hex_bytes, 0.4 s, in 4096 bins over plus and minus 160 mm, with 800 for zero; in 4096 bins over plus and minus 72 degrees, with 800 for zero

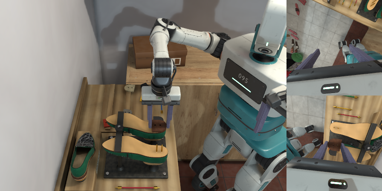R 62 786 735, 0 100 1, -100 0 1, 55. L 379 637 518, 0 100 0, -49 0 87, 128. Camera 1857, 0 66 75, 100 0 0

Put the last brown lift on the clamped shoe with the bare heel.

8E57B4872800800800A3B800800800800800800000
